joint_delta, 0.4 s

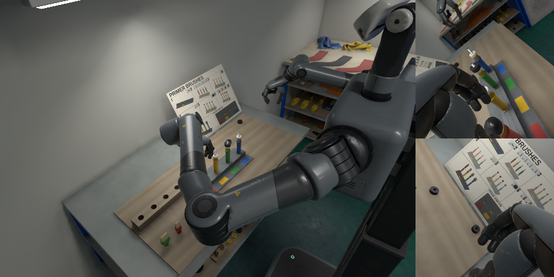R joints -17 61 13 126 65 -65 1, 471 -391 175, 0 0 -100, 94 35 0, 34, tips 17 21 124, 26 72 125, 6 72 124, -13 40 66. L joints 47 67 -47 110 106 -66 -48, 514 145 181, 0 0 -100, 5 100 0, 46, tips 17 -16 123, 26 -78 125, 6 -78 125, -13 -40 67. Torso joints 749. Camera 38 711 875, 48 -61 -63, -81 -58 -6

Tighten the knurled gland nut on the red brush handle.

R501500499500500500500499t500500500i500501500m500500500r500500499 L486506494514476531536499t501500501i500500500m500500500r500500500
